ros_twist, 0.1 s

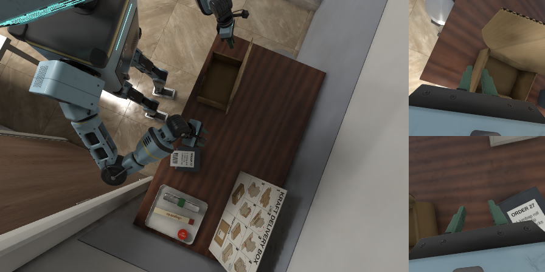R 482 -262 122, 51 -2 -86, -4 -100 0, 52. L 487 211 143, 39 -18 -91, 11 -97 23, 22. Base. Camera 504 -337 1127, -2 9 -100, 96 28 0

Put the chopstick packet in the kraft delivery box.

right_twist: {linear: {x: 0.058, y: -0.268, z: -0.001}, angular: {x: -0.04, y: 0.29, z: 0.00}}
right_gripper: {position: 0.052}
left_twist: {linear: {x: -0.007, y: 0.043, z: 0.044}, angular: {x: -0.31, y: 0.10, z: 0.20}}
left_gripper: {position: 0.022}
cmd_vel: {linear: {x: 0.000, y: 0.000}, angular: {z: 0.00}}
